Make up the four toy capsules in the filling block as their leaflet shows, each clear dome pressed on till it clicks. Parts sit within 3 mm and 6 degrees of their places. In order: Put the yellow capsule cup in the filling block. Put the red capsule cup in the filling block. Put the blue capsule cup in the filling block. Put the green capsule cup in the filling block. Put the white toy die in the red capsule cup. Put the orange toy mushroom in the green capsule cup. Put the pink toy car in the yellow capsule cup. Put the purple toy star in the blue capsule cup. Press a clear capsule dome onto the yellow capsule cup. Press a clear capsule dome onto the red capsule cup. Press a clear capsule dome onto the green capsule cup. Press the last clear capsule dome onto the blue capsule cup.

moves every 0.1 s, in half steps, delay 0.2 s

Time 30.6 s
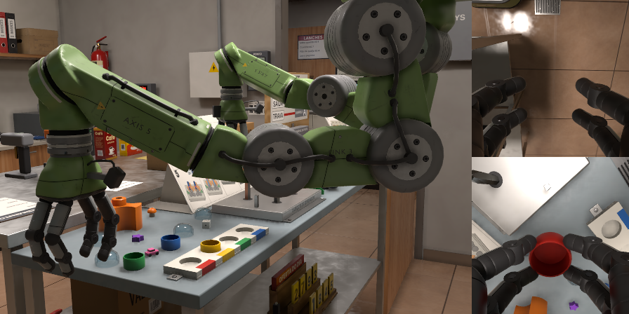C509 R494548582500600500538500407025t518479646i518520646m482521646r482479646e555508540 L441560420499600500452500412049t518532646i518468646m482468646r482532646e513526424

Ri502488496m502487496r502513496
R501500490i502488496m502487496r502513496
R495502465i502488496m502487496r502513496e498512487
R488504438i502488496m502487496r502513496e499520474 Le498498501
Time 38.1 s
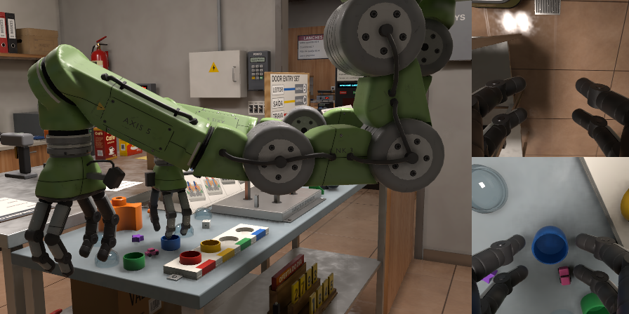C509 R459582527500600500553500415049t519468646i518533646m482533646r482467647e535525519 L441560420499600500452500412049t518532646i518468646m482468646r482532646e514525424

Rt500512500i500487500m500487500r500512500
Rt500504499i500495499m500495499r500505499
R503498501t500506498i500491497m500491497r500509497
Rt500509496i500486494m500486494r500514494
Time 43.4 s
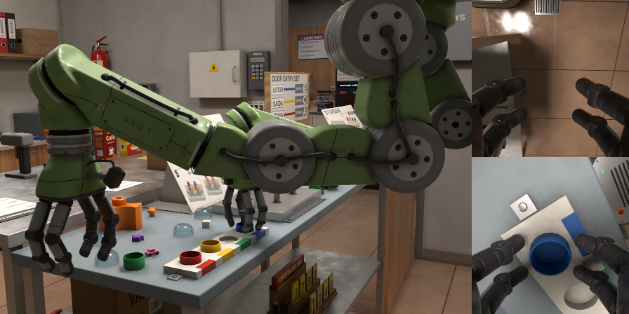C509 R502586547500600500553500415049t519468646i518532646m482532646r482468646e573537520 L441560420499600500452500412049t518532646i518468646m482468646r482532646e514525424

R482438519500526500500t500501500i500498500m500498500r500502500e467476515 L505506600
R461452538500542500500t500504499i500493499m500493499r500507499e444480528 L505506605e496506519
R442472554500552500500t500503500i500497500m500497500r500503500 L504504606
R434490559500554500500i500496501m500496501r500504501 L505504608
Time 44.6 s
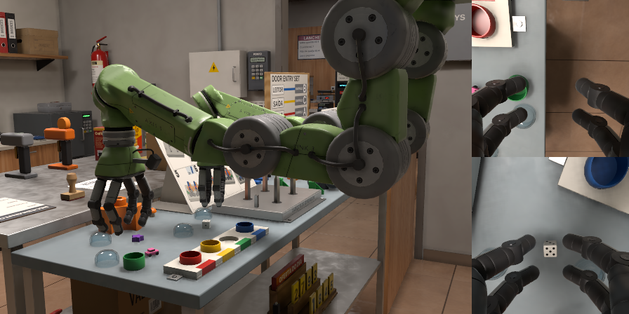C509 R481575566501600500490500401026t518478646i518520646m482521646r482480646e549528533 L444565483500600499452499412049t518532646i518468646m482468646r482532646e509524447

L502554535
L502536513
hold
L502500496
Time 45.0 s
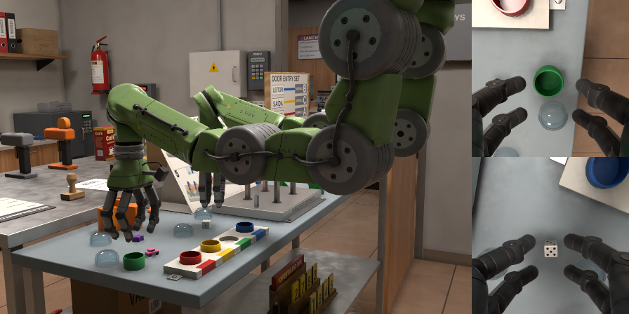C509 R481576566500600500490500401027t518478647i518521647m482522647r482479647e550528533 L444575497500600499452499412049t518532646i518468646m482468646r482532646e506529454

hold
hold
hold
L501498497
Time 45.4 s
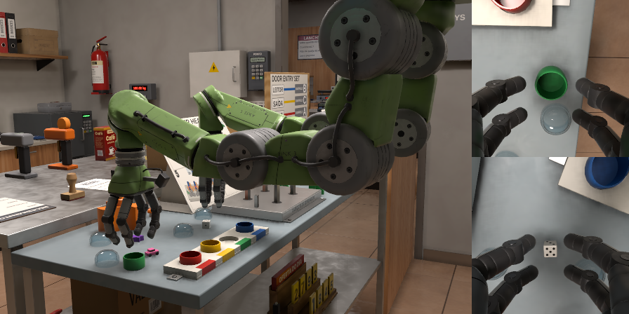C509 R481576566500600500490500401027t518478647i518521647m482522647r482479647e550528533 L444577497499600500452499412049t518532646i518468646m482468646r482532646e506531454

R501500497 L502498496
L502498496
hold
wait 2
R500518500 L502518499
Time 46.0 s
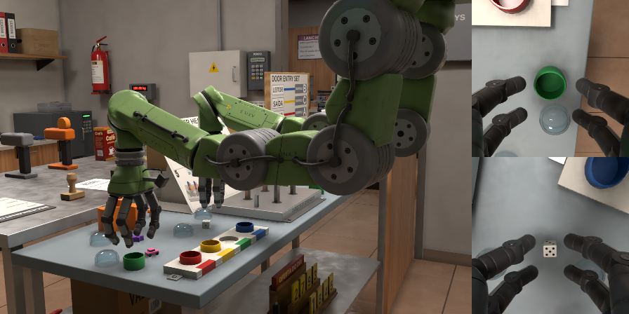C509 R481576566500600500490500401027t518478647i518521647m482522647r482479647e550529533 L444577497499600500452500412049t518532646i518468646m482468646r482532646e507531454

R500536500498502501500 L502536499
R500540500e503514501 L502540499e499510498
R500532500501500502500t500504500i500497500m500497500r500503500e500500500 L502532499t500498500i500502500m500502500r500498500e499508498
R502526499t500506500i500495500m500495500r500506500 L502526499t500492500i500508500m500508500r500492500
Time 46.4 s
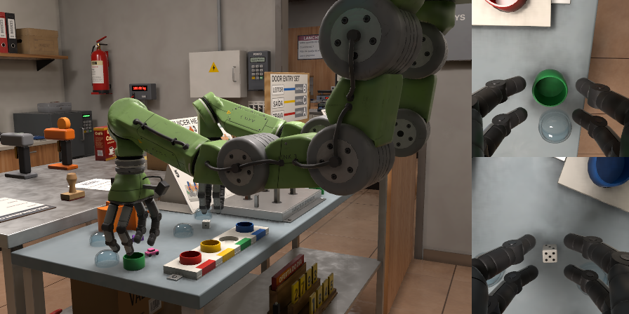C509 R481581566500600499489499401027t518478647i518521647m482522647r482479647e550531533 L444582497500600500452499412049t518532646i518468646m482468646r482532646e507533454

R503520498t500506500i500495500 L503520498t500489500i500511500m500511500r500489500
Rt500506500i500495500m500495500r500506500 L502508499t500489500i500511500m500511500r500489500
Rt500506500i500495500m500495500r500506500 Lt500499500i500503500m500503500r500497500
Rt500506500i500495500m500495500r500506500 Lt500496499i500507498m500507498r500493498
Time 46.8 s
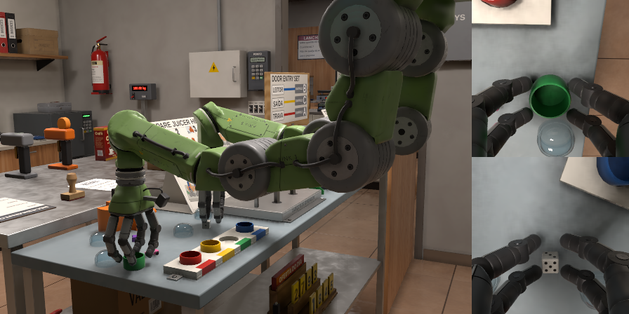C509 R481586566500600500489500401017t518484647i518517647m482518647r482484647e550532533 L444587497500600500452500412032t518524646i518476646m482476646r482524646e507535453

R502500499t500506500i500495500m500495500r500506500 Lt500492497i500512496m500512496r500488496
Rt500506500i500494500m500495500r500506500 Lt500491497i500514495m500514495r500486495
Rt500505500i500494500m500495500r500506500
R503500498i500494499m500500499r500502499 Li500512496m500512496
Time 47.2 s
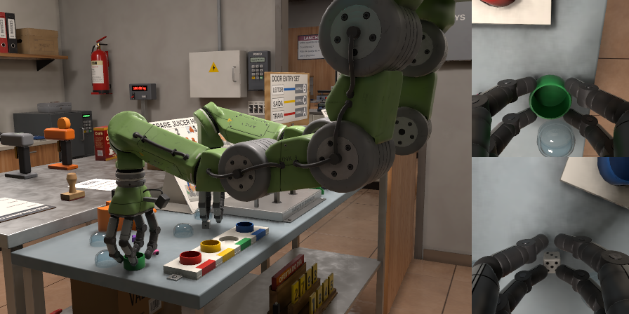C509 R481586566500600500489500401004t518492647i518511647m482513647r482489647e551532533 L444587497499600500452499412026t519521646i518479646m482479646r482522646e507535453

Rt500503499i500497499m500495498r500505498
Rt500506497i500492496m500489496r500510495
Rt500504497i500495497m500492497r500507497
hold
R502498499t500503498i500496498 L502496499
R502480499e495496503 L502480499
R502454499e491488504 L503458498500502500500
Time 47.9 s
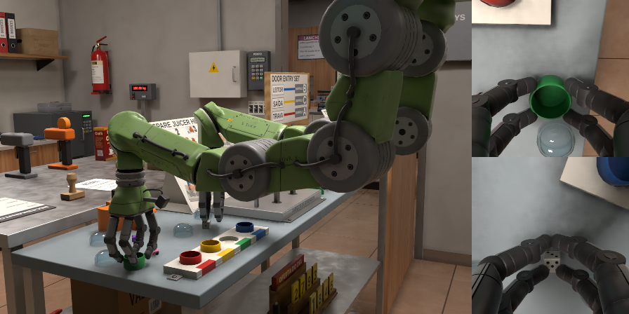C509 R481586566500600500489500401000t518495646i518508646m482513647r482491647e551532533 L444587497499600500452500412025t519521646i518479645m482479645r482522646e507535453

R503424501500504500500t500503499e489466505 L509434503500510500500e497482502
R506404501500508500500i500496498 L519418511500520500500
R513392505500510500500 L542422527500530500500
R522392512500510500500 L564436541499536498500
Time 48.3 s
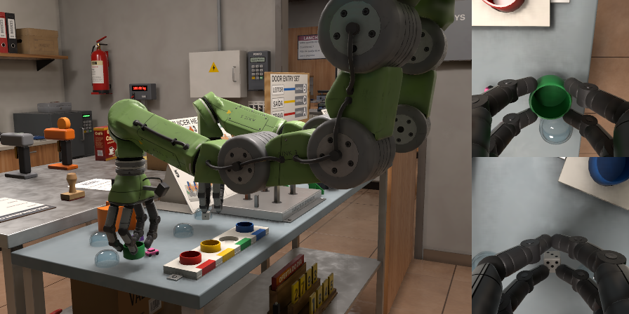C509 R481577566500600500489500401000t518495646i518508646m482513647r482491647e550529533 L444579497499600500450500413025t519521646i518479645m482479645r482522646e507532453

R538402528499512498500 L580458550499538498500
R551414543499512498500 L586476556499536498500
R555436567499510498500 L588490559499536498500
R553458585499510498500 L588496559500538500500
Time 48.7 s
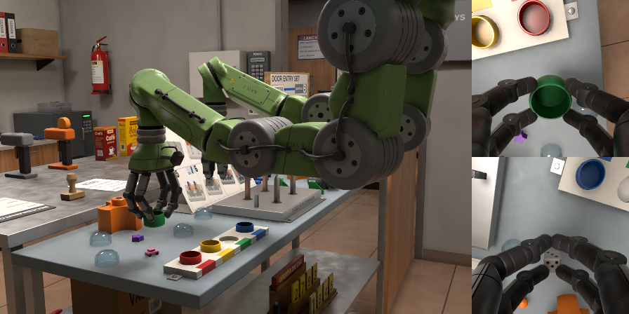C509 R485555569499600500481500402000t518495646i518508646m482513647r482491647e551516535 L456566505499600500430500428025t519521646i518479645m482479645r482522646e512526456

R559480591502512499500i500497498 L587504557502538499500
R568492587502512499500t500502498 L587508557502536499500
R577498578502510499500 L585518554499536498500
R581498573502510499500t500502499i500496499 L578526548499534498500
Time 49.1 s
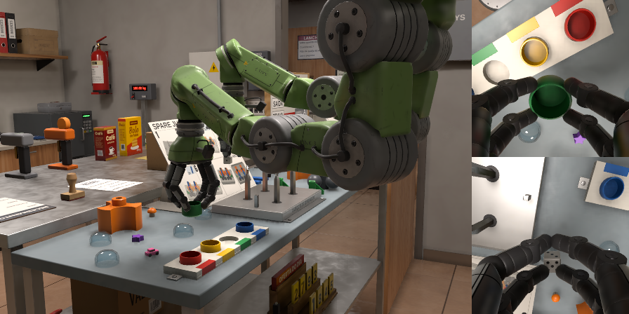C509 R497546586499600499473499404000t518495646i518508646m482513647r482491647e555508542 L475565518499600500413499450025t519521646i518479645m482479645r482522646e521525459

R586502567500512500500 L557540534502530499500
R590504562500512500500 L532550519502526499500
R593514556502510499500 L513534505502514499500
R593524546502510499500 L504512499
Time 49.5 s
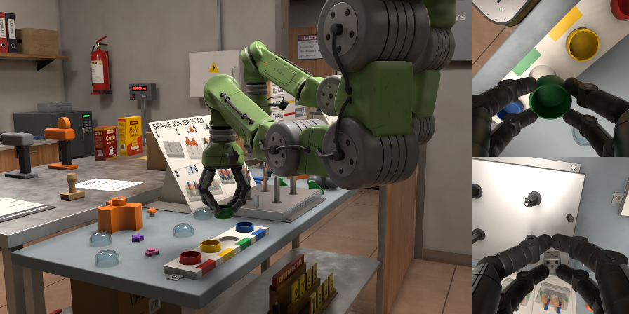C509 R514546602499600499465499406000t518495646i518508646m482513647r482491647e563508547 L491571528499600499404499473025t519521646i518479645m482479645r482522646e527529463

R589538517502510499500
R579548488502510499500e539564476 Le501482497
R560552464501510497500e534570465 Le501480497
R540544456499508498500
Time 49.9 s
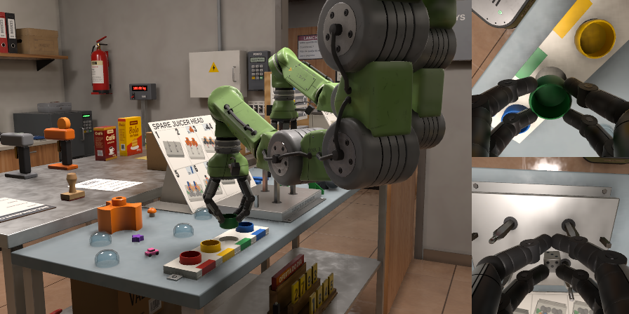C509 R532550612499600500459499409000t518495646i518508646m482513647r482491647e572513548 L493576530500600500402500479025t519521646i518479645m482479645r482522646e527532463

R519526468
R505508487500502500500
hold
R500498500
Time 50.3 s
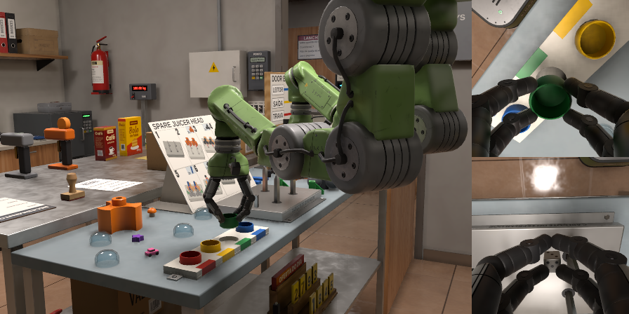C509 R543560605499600500453499412000t518495646i518508646m482513647r482491647e578524541 L493575529500600500402500479025t519521646i518479645m482479645r482522646e528529462

hold
hold
L502516496
L501536497
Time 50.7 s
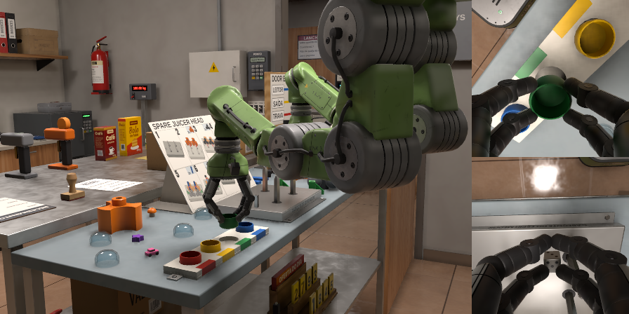C509 R543561605499600500453499412000t518495646i518508646m482513647r482491647e578524541 L493576530500600500402500479025t519521646i518479645m482479645r482522646e528529462

L501540497
L499532498
L501526497
L501518497t500494498i500509498m500508498r500490497
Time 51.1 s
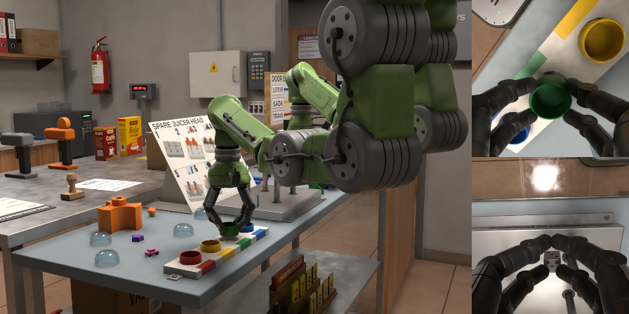C509 R543561605499600500453499412000t518495646i518508646m482513647r482491647e578524541 L493581529500600500402500479025t519521646i518479645m482479645r482522646e528532462

L502508496t500498499i500503499m500503499r500496499
Lt500501500i500499500m500499500r500501500
Lt500501500i500499500m500499500r500501500
Lt500502500i500498500m500498500r500502500
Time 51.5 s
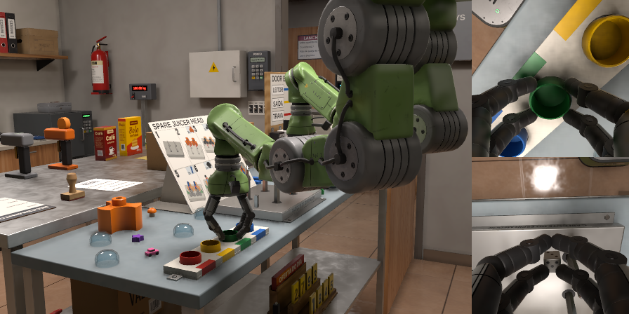C509 R543561605499600500453499412000t518495646i518508646m482513647r482491647e578524541 L493586530500600500402500479026t519521646i518479646m482479646r482522646e528535462

Lt500502500i500498500m500498500r500502500
Lt500506500i500494500m500494500r500506500
Lt500508500i500492500m500492500r500508500
hold
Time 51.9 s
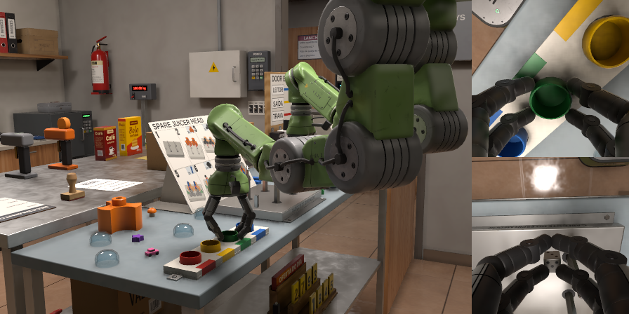C509 R543561605499600500453499412000t518495646i518508646m482513647r482491647e578524541 L493586529500600500402500479032t519524646i518476646m482476646r482525646e528535461

Lt500504501
Li500498501m500498501
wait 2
R480500477 L501480497
R455500455 L501456497500502500500t500497500i500503500m500503500r500498501
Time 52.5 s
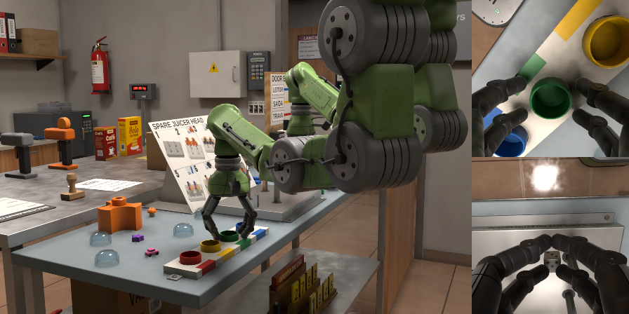C509 R543561605499600500453499412000t518495646i518508646m482513647r482491647e578524541 L493586529500600500402500479048t519532647i518468647m482468647r482532646e528535461

R437500439501500497500 L497430492500504500500t500494500i500506500m500506500r500496501
R429502430 L492414481500508500500
R427502424 L481414457500510500500t500495500i500505500m500505500r500495500
R432502420 L469428436500512500500t500497499i500503499m500503499r500496499
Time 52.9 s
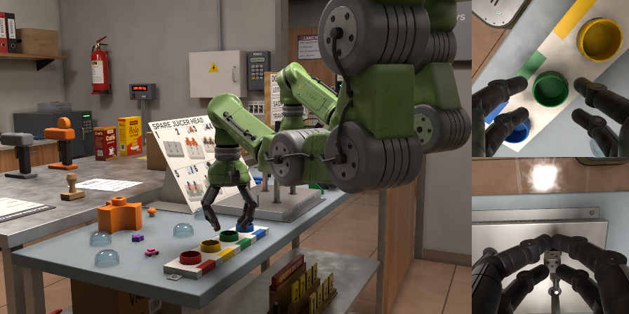C509 R535561598500600500453500412000t518495646i518508646m482513647r482491647e576525538 L492578529500600500402500481043t519529647i518470647m482470647r482531647e528531462

R439500416 L460450419499512498500t500494499i500509498m500509498r500491498e495474460
R441500412499498503500e493502486 L455468408499512498500t500499500i500502500m500502500r500498500e494496458
R444500410e494498484 L448484405498512501500t500501501i500499501m500499501e492508460
R446502409e488504475 L442494407498514501500i500497501m500497501r500502501
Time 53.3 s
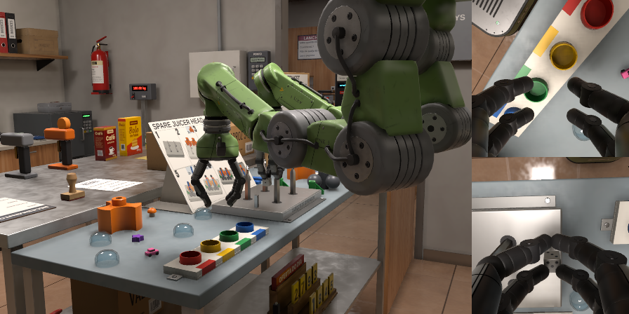C509 R520562581501600500453501412000t518495646i518508646m482513647r482491647e572526532 L486562517500600501401500489031t519523646i518476646m482476646r482525646e527523455

R450502408 L437498410497514499500
R453502409 L435500414497512499500
R458502405 L436500413498512501500
R461502403 L440500410498512501500
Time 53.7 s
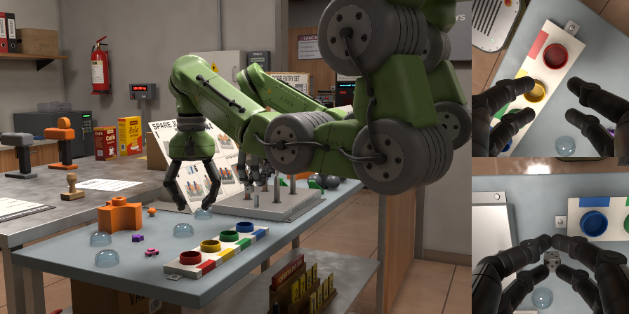C509 R508562562500600500453501412000t518495646i518508646m482513647r482491647e570527526 L474560498500600501400500498032t519524647i518476647m482476647r482524647e525523447

R467502401 L445500407498512501500
R473500400 L450500404500512500500
R480500398 L452498404500514500500
R480502398 L455498405498514501500
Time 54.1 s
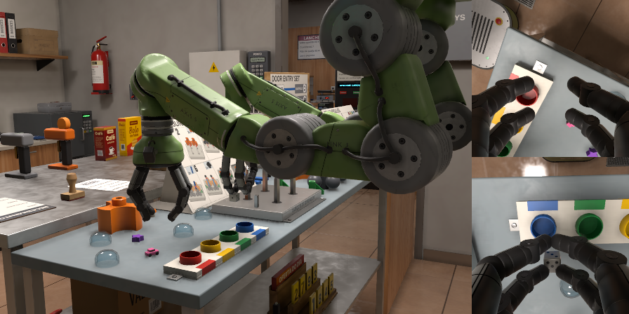C509 R499563542500600501453501412000t518495646i518508646m482513647r482491647e567528521 L460560480500600500400500507032t519524647i518476647m482476647r482525647e522524441

R473502402 L460498404498512501500
R464504404497498499500 L463500399498512501500
R456506406e458496473 L468498399498512501500
R451508410e455490472 L471500399498512501500
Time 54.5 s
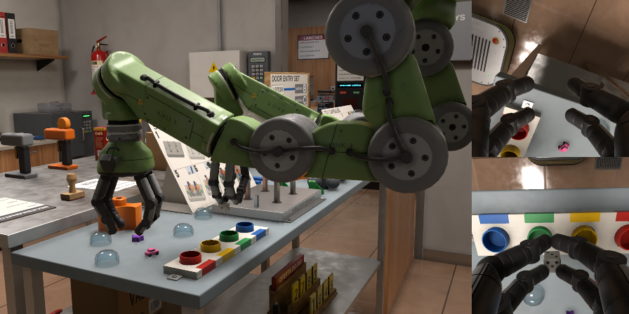C509 R493564521500600501453501412000t518495646i518508646m482513647r482491647e565529515 L450560459501600501401501517032t519524647i518476647m482476647r482525647e518524435

R453514416e457490471 L469498400499512503500
R457526423e461496471 L465498405498512501500
R468540442e473512477 L467498419498510501500
R479546466 L470498438498508501500
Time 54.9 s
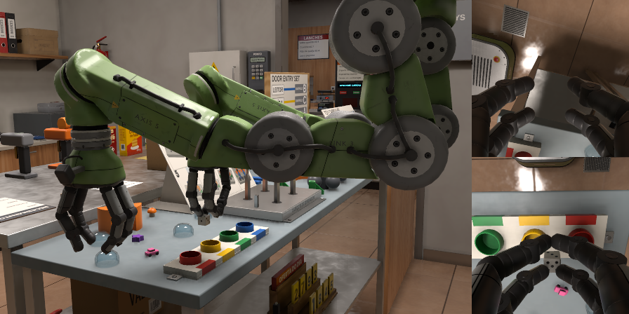C509 R483566501501600500454501411000t518495646i518508646m482513647r482491647e555527509 L442560437500600501403500526032t519524647i518476647m482476647r482525647e515522429

R494532487 L485498467
L498494489498502501500
hold
hold
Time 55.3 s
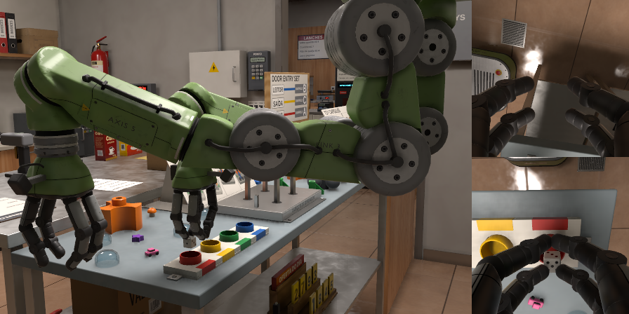C509 R477574492501600500454500411000t518495646i518508646m482513647r482491647e551530505 L435561424501600500405500531032t519524647i518476647m482476647r482525647e510520425

hold
R500500500
L499500503
hold
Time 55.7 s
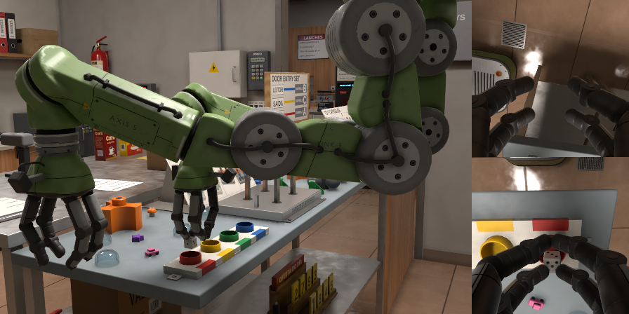C509 R478574492500600499454500411000t518495646i518508646m482513647r482491647e551530505 L436560423500600500405500532032t519524647i518476647m482476647r482525647e510520425

hold
hold
R504516502501500502500
R505532504501502502500
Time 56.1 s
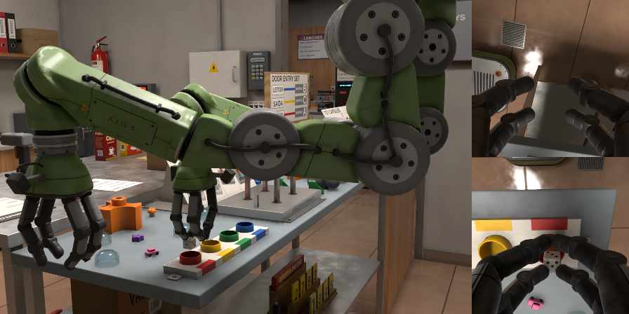C509 R477574492500600499454500411000t518495646i518508646m482513647r482491647e551530505 L435561424500600500405500532032t519524647i518476647m482476647r482525647e509520425

R505536504
R502528503
R501522502
R503516501
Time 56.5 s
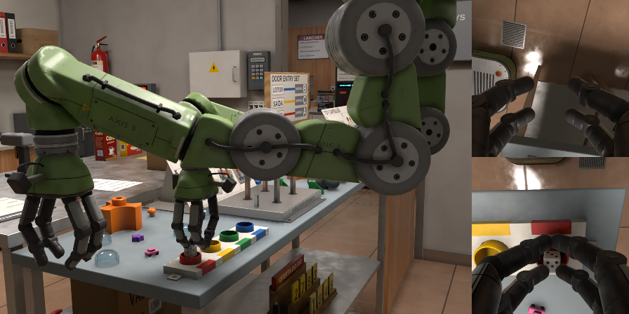C509 R478580493500600500453500412000t518495646i518508646m482513647r482491647e552534505 L436561424500600500405500532032t519524647i518476647m482476647r482525647e509520425

R503508501t500500499i500499499m500494498r500505498
R503502501t500495500i500503500m500497499r500500499
Rt500492500i500505500m500499499r500497499
Ri500505501r500497499
